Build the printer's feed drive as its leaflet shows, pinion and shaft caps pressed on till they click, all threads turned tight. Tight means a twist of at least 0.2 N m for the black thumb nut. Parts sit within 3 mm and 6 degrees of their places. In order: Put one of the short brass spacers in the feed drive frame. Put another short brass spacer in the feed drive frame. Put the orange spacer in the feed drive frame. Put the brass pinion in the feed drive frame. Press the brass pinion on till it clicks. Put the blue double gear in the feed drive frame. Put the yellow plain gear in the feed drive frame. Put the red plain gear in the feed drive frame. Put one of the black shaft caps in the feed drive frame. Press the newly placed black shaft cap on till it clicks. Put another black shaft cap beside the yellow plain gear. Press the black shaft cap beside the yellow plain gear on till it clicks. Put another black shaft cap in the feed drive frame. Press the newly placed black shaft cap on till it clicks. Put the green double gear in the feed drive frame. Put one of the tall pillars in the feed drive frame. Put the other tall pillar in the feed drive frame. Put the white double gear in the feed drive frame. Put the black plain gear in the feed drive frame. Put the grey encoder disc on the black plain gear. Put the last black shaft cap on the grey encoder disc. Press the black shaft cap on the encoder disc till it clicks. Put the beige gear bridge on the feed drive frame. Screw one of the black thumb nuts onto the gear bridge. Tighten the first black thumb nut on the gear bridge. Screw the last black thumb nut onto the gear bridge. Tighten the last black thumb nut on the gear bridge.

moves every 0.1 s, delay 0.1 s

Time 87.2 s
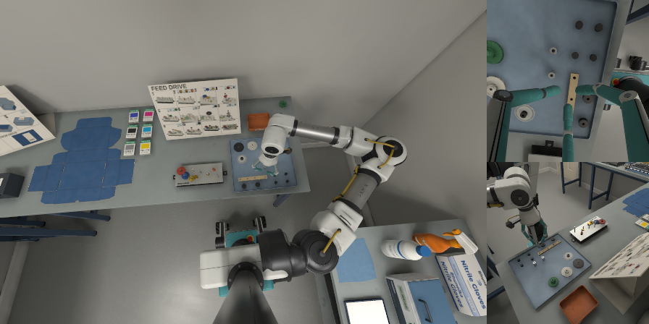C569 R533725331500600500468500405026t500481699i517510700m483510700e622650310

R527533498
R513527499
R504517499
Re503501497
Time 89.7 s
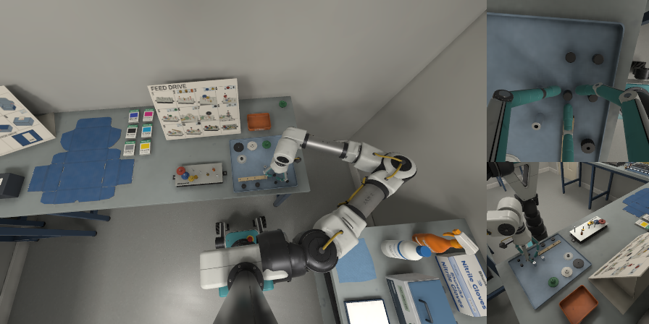C569 R542744330500600500466500406026t500481699i517510700m483510700e626656305

hold
Rt500505500i496497500m504497500
hold
Rt500505500i496497500m504497500
Rt500505500i496497500m505498500
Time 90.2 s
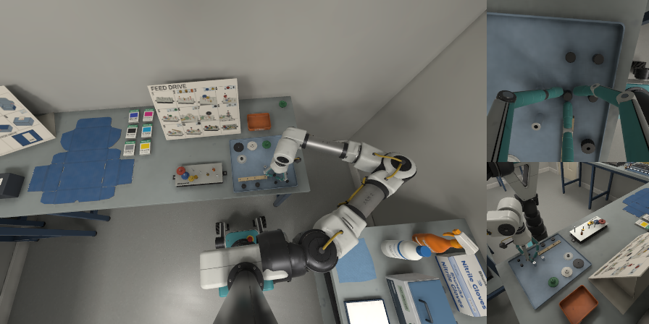C569 R542744330500600500466500406017t500486699i513508700m487507700e626656305

Rt500505500i496498500m505498500
Rt500505500i495498500m505498500
Rt500503499i495498498m504497498
Rt500506497i490494495m510494495
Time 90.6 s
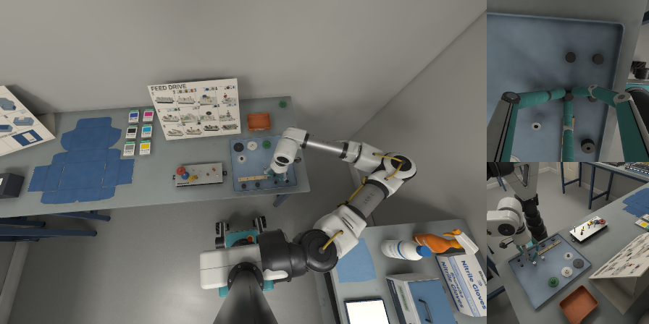C569 R542744330500600500466500406011t500489700i511507700m489506700e626656305

R499495499t500507497i489493495m511493495
R499486499m511494496
R497473499i490495496m510495496
R492459499e500484501
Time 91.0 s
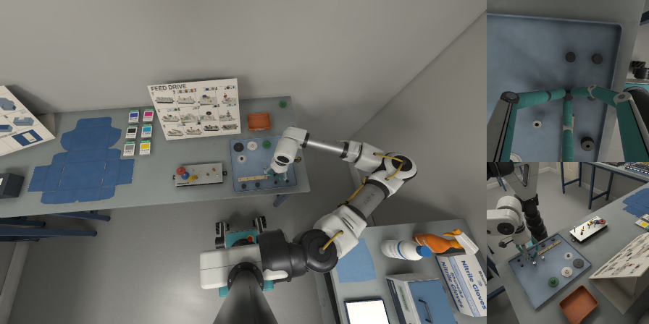C569 R542740330500600500466500406010t500489699i511506699m490505699e626655305

R481451499e491480511
R465450498e478479525
R450458498e465482537
R438470498e452484545
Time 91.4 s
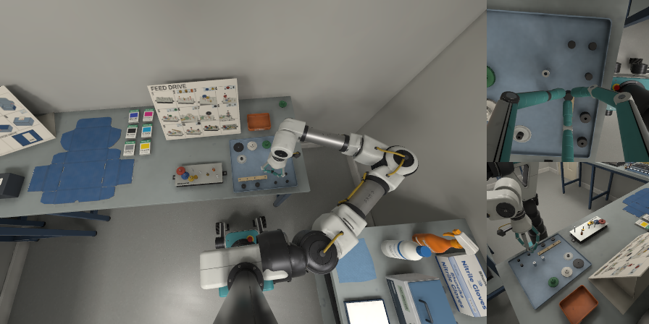C569 R533725330500600500466500406010t500489699i511506699m490505699e619648312

R431481497
R428490497
R426495497
R427499497
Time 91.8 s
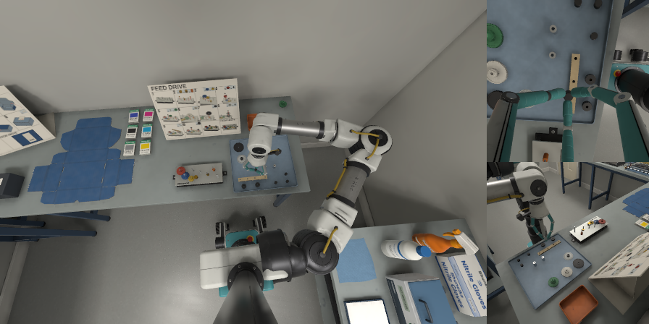C569 R511721329501600500466500406010t500489699i511506699m490505699e598645328

R426499497
R427499497e431497525
R426499497
R427499497
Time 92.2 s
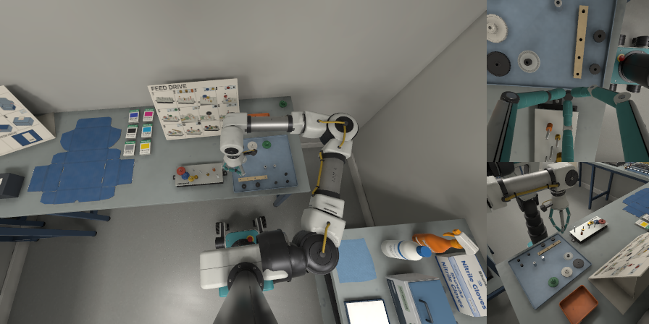C569 R487720328501600500466500406010t500489699i511506699m490505699e574644338

R427500497
R427499497
R426499497
R426499497
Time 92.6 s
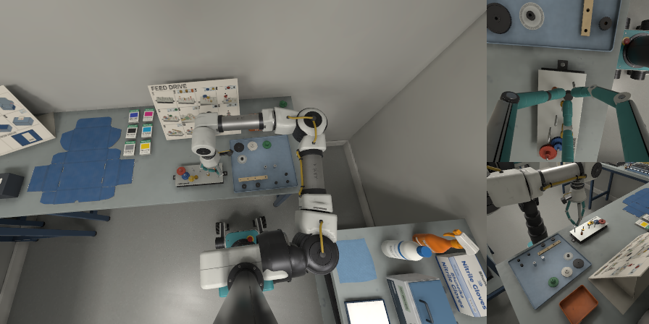C569 R464720328501600499466500406010t500489699i511506699m490505699e551644340

R426500497
R427502497
R432506497
R441512497
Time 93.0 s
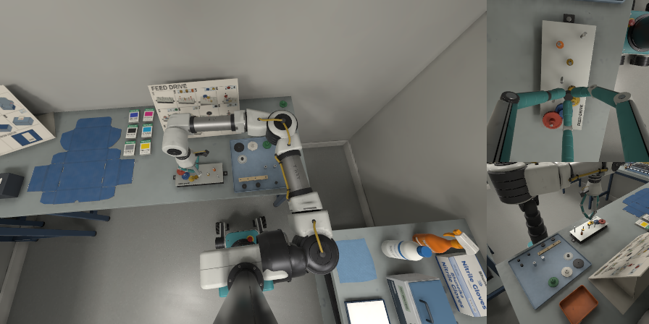C569 R441721327501600499466500406010t500489699i511506699m490505699e528645338

R456517497
R475520498
R489517499
Rt500507497i491494496m511496496
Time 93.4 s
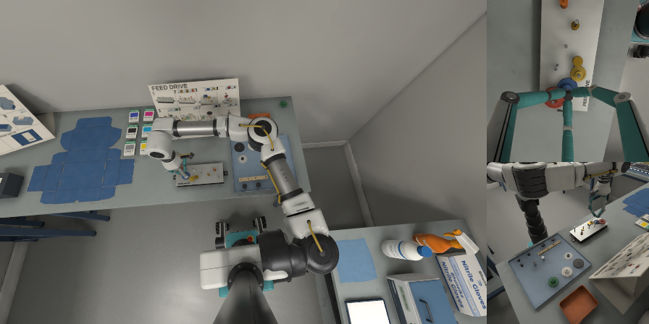C569 R430727327501600500466500406010t500489699i511506699m490505699e519649335

hold
hold
R500500499
Rt500506498i489495496m510494496
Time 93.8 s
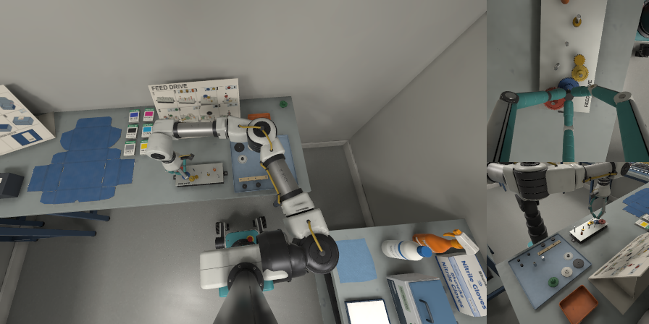C569 R430728327500600500466500406010t500490698i512506699m491507699e518649335

hold
hold
R500500499
R500502499
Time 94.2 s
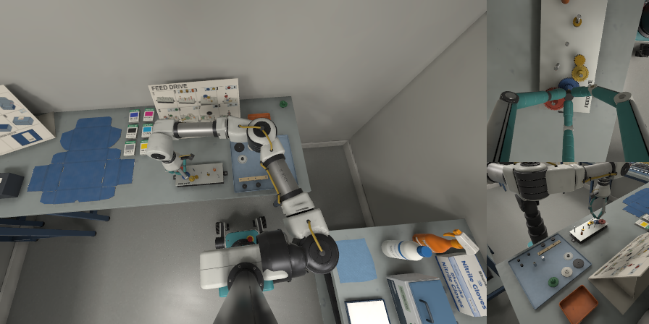C569 R430729327500600500466500406010t500490698i511506699m490506699e518650335

R499505499
R499506499
R499506499
R499506499
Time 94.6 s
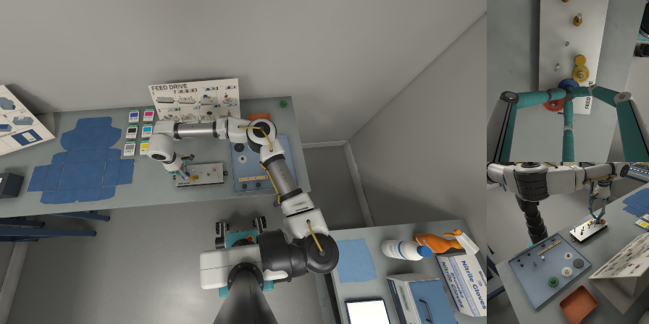C569 R430730327500600500466500406010t500490698i511506699m490506699e518651335

R500506499
R500507499
R500506499
Ri488495496m510493496
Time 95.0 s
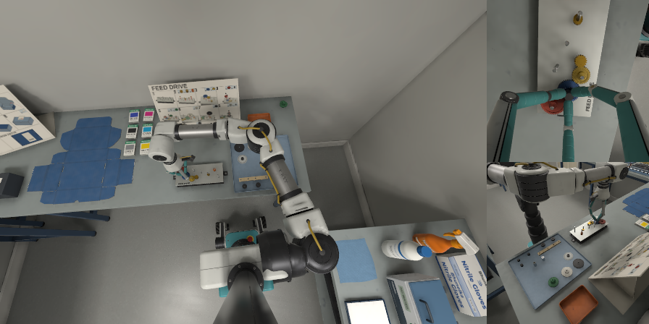C569 R430733327500600500466500406010t500490698i511506699m490506699e518652335

hold
R499499499
hold
hold
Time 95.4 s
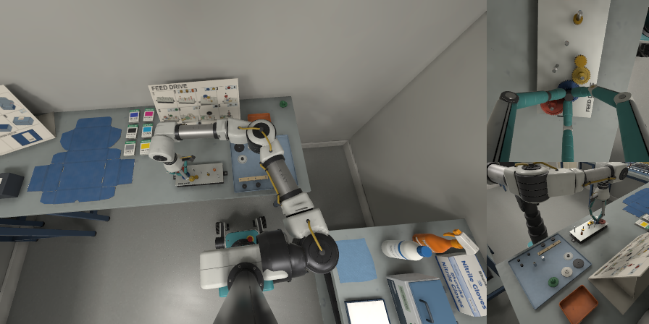C569 R430733327500600500466500406010t500490698i511506699m490505699e518652335

hold
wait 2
Ri489495496m510496496
Rt500503499i495498498m505498498
R500499499t500499500i500500501m500499500
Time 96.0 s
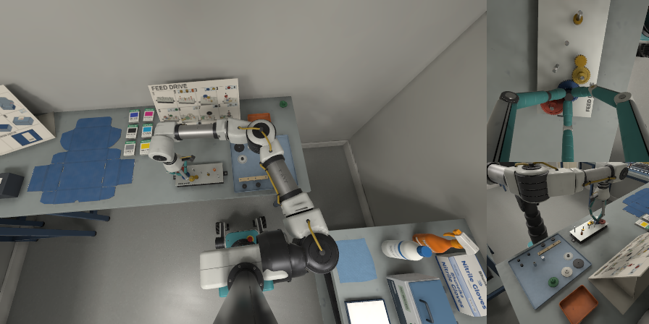C569 R430733327500600500466500406010t500489698i511506699m490506699e518652335

R500498499i501500500m499500500
R500496499t500498500i501501500m498500500
R499494499t500498500i502501499m498501500
R499492499t500497500i503502500m497501500
